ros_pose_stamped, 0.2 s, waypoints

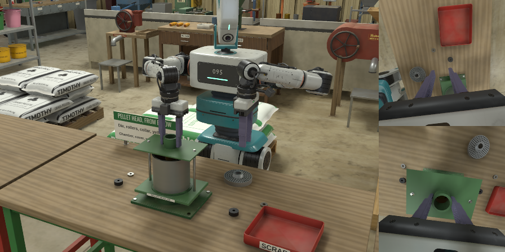R 560 13 246, 0 0 -100, -5 100 0, 56. L 486 279 279, 0 0 -100, 100 6 0, 44. Base. Camera 1768 793 879, -80 -47 -37, -50 87 -1
right_pose: {position: {x: 0.5601, y: 0.0128, z: 0.2461}, orientation: {x: 0.026, y: -1.000, z: -0.001, w: 0.000}}
right_gripper: {position: 0.0557}
left_pose: {position: {x: 0.4857, y: 0.2788, z: 0.2788}, orientation: {x: 0.686, y: 0.728, z: 0.000, w: 0.000}}
left_gripper: {position: 0.0440}
base: {forward: 0.0000, left: 0.0000, turn_left: 0.000}

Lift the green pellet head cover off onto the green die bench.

right_pose: {position: {x: 0.5588, y: 0.0014, z: 0.2731}, orientation: {x: 0.027, y: -1.000, z: -0.001, w: 0.000}}
right_gripper: {position: 0.0457}
left_pose: {position: {x: 0.4853, y: 0.2788, z: 0.2790}, orientation: {x: 0.686, y: 0.728, z: 0.000, w: 0.000}}
